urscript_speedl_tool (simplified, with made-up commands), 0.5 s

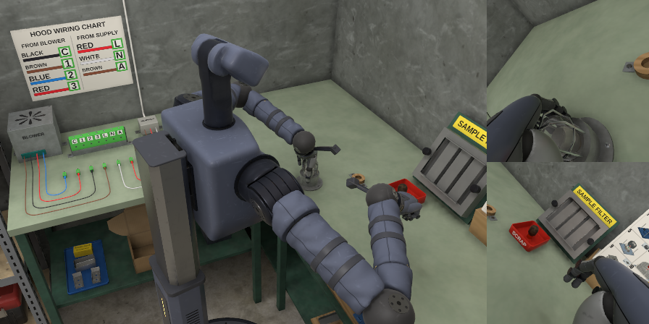R 402 890 966, 14 98 13, 73 -19 66, 70, tips 15 4 124, 24 89 126, 6 89 125, -10 40 66, -21 39 60. L 210 1005 1356, -1 100 0, -26 0 -97, 66, tips 16 -6 124, 21 -88 125, 4 -87 126, -12 -83 122, -27 -80 109. Base. Camera 1911, -2 57 82, 100 3 0

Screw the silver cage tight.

right: speedl(in_tool([0.000, 0.000, 0.000, 0.00, 0.00, 0.00]), a=5)
right: rq_move(70)
right: set_thumb([0.000, 0.000, 0.000])
right: set_index([0.000, 0.000, 0.000])
right: set_middle([0.000, 0.000, 0.000])
right: set_ring([0.000, 0.000, 0.000])
right: set_little([0.000, 0.000, 0.000])
left: speedl(in_tool([0.000, 0.000, 0.001, -0.01, 0.00, 1.18]), a=5)
left: rq_move(131)
left: set_thumb([0.008, -0.104, -0.030])
left: set_index([-0.002, 0.062, -0.010])
left: set_middle([0.001, 0.025, -0.007])
left: set_ring([0.000, 0.004, 0.000])
left: set_little([0.000, -0.007, 0.000])
set_base([0.000, 0.000, 0.000])
